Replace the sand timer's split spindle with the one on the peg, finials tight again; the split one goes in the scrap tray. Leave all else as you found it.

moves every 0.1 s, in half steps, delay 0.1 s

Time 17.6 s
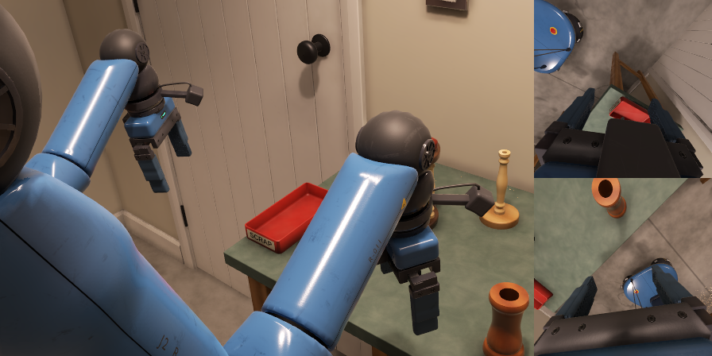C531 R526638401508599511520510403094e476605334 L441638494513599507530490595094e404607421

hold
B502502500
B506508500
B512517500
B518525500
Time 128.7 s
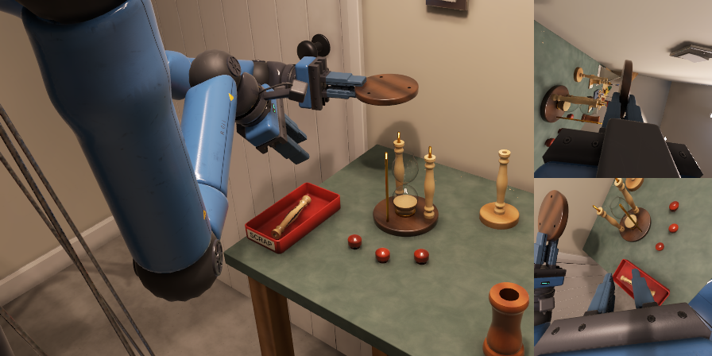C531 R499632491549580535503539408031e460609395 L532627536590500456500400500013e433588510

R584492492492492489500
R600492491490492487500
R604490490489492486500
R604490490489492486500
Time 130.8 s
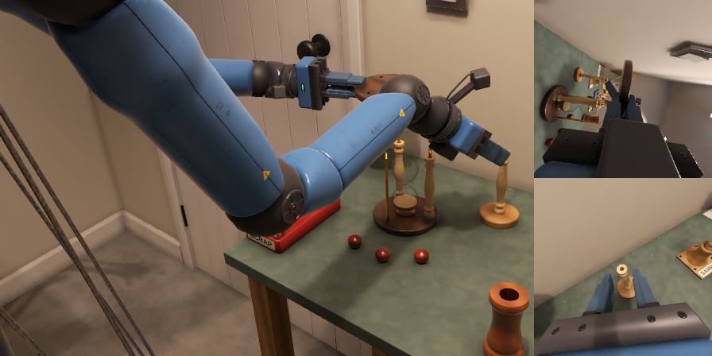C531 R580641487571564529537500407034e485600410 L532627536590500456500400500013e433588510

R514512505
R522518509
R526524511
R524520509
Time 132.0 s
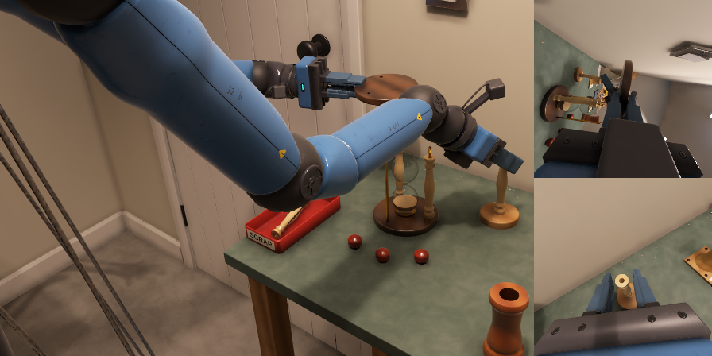C531 R587647490571565528537500407034e492596415 L532627536590500456500400500013e433588510

hold
hold
hold
hold
R499486498
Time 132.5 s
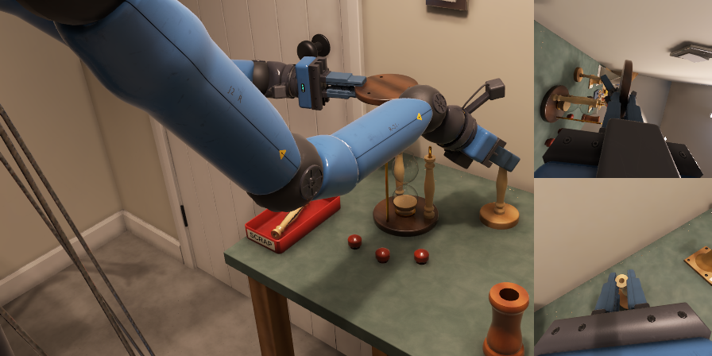C531 R587647490571565528537500407017e492596415 L532627536590500456500400500013e433588510

R499470498
R497452500
R496436501
R488420501502498499500
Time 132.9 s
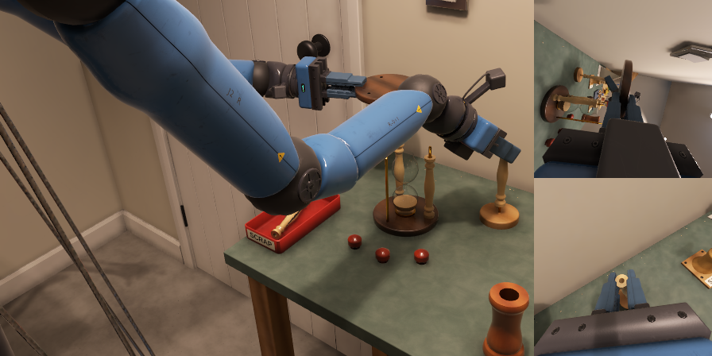C531 R587641490571565529537500407017e491596414 L532627536590500456500400500013e433588510

R481410501500494500500
R474406502500492500500
R467408502500492500500
R451418501500494500500
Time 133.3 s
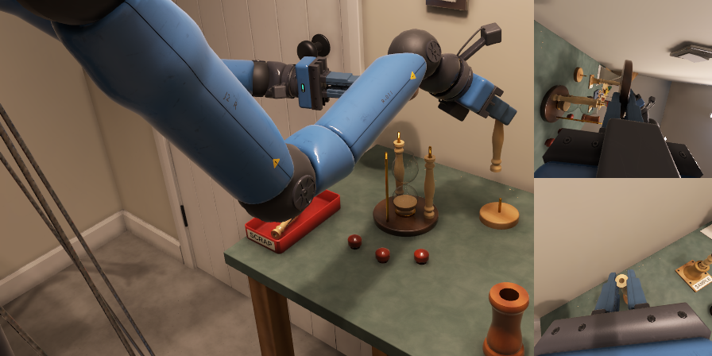C531 R583622490570564532541500409017e489598413 L532627536590500456500400500013e433588510

R434432502500494500500
R415458503499492498500
R405480503500492500500
R400494502500494500500
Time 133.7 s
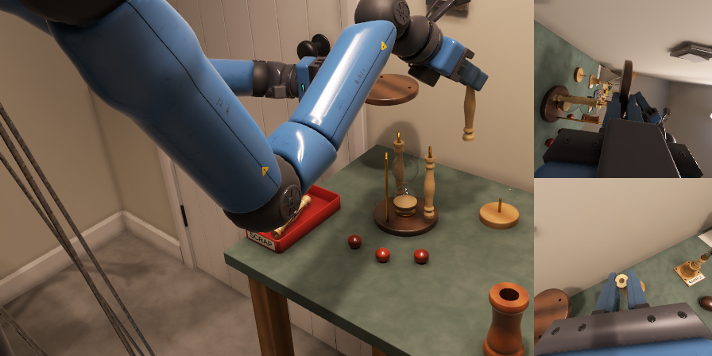C531 R568607490568564535546500411017e483601411 L532627536590500455500400500013e433588510

R400502502500494500500
R405506503500494500500
R414506502500494500500
R437506502
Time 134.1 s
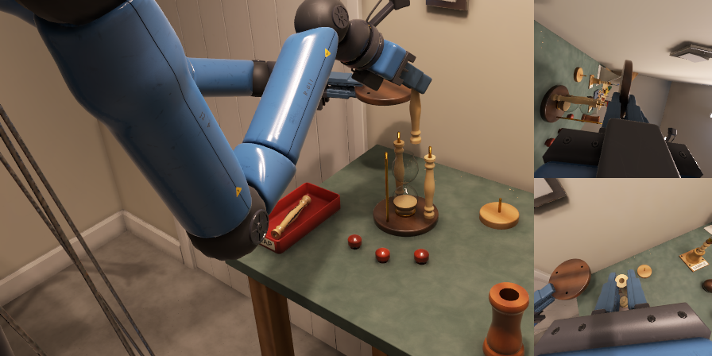C531 R546607491566564539550500414017e473605405 L532627536590500456500400500013e433588510

R461504501498498501500
R481502501
hold
hold
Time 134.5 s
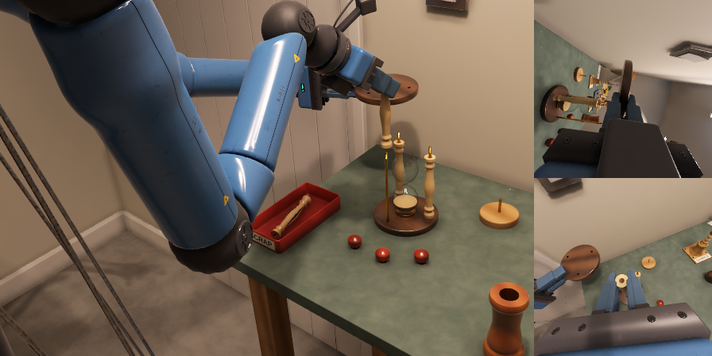C531 R536607491565564540552500415017e469606403 L532627536590500456500400500013e433588510

hold
R500508500
R500518500
R499520498502498499500
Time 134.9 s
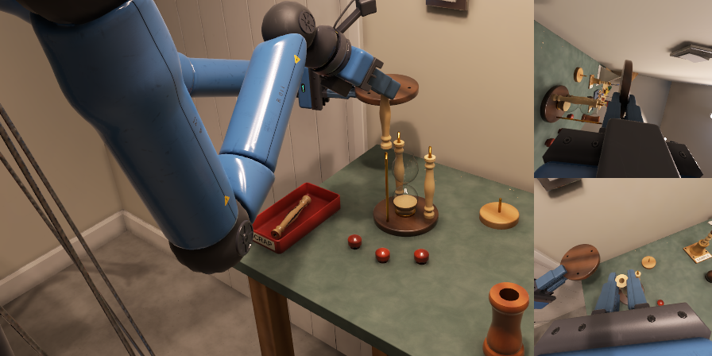C531 R536608491565565540552500415017e469606403 L532627536590500456500400500013e433588510

R499518498
R500510500500500500500
R500502500
hold
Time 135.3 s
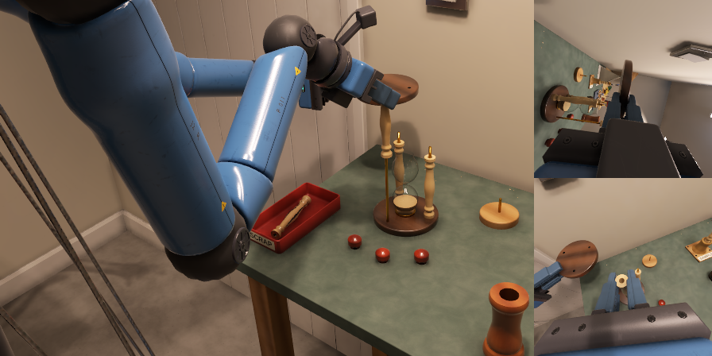C531 R536612491565564541553500415017e468607401 L532627536590500456500400500013e433588510

hold
R500510500
R500526500
R499546498
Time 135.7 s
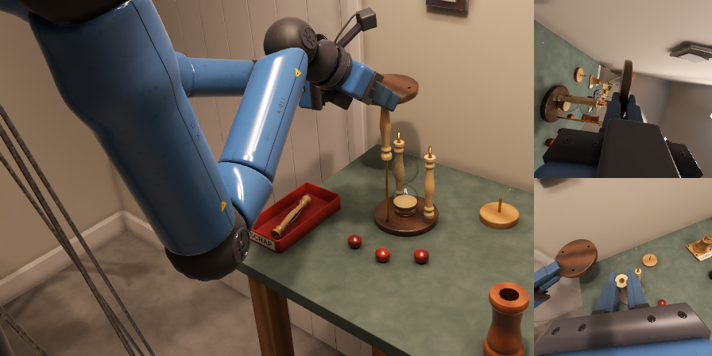C531 R536614491565564540553500415017e468607400 L532627536590500456500400500013e433588510

R499562498
R500570500
R500572500
R499574498
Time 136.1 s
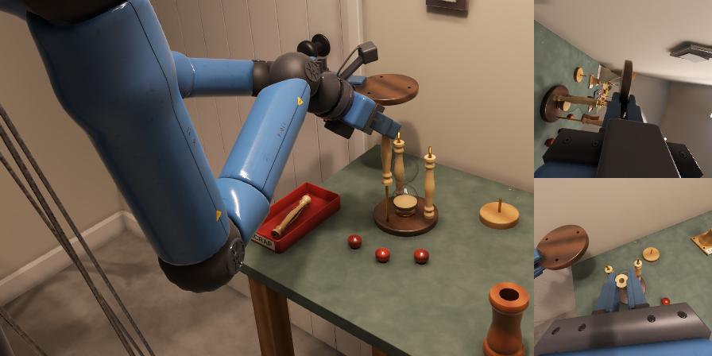C531 R537628491565564540553500415017e466608397 L532627536590500456500400500013e433588510

R499570498
R499558498
R499546498
R499534498
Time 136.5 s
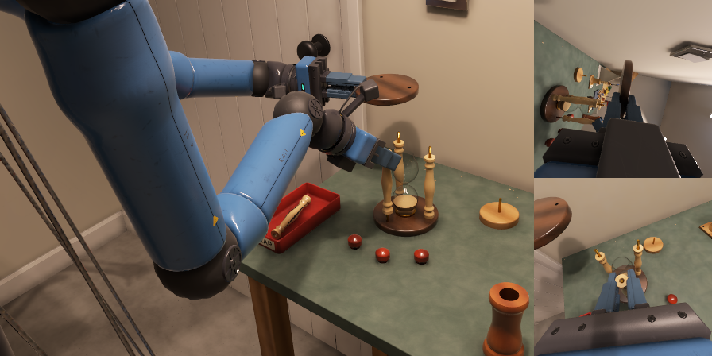C531 R537643491565564540553500415017e465609395 L532627536590500456500400500013e433588510

R498522501500500500516
R498510501
hold
hold
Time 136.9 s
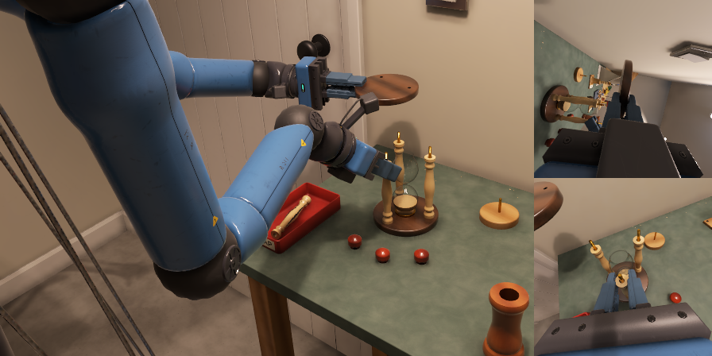C531 R536647491565564540553500415027e465609395 L532627536590500456500400500013e433588510

hold
hold
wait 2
R494494495
R488486491
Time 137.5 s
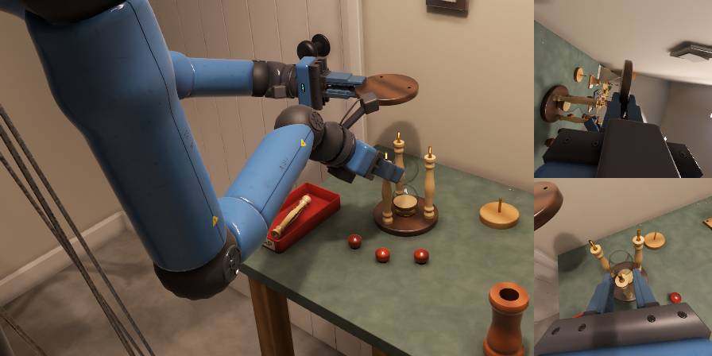C531 R536647491565564540553500415033e465609395 L532627536590500456500400500013e433588510

R478478487
R472472483
R476476485
R483484490
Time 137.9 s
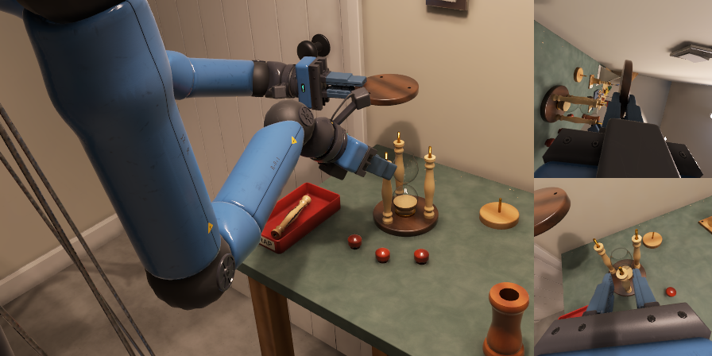C531 R532643489565564540553500415033e463609391 L532627536590500456500400500013e433588510

hold
R499498498
hold
hold
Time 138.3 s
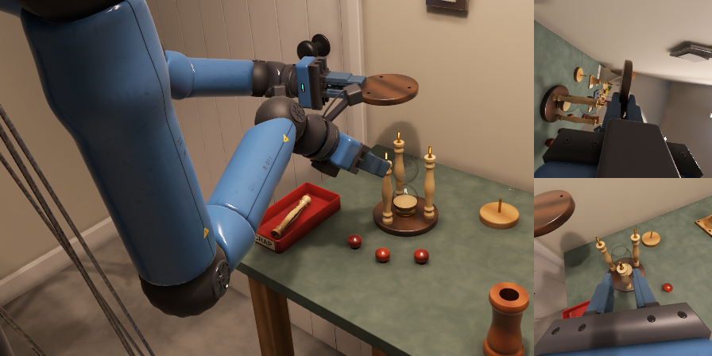C531 R530641487565564540553500415033e462610389 L532627536590500456500400500013e433588510

R494498495501504504500 L499500488
R487498490499508508500 L501500472
R476496481496512515500 L502500446
R465494473497518522500 L502500426
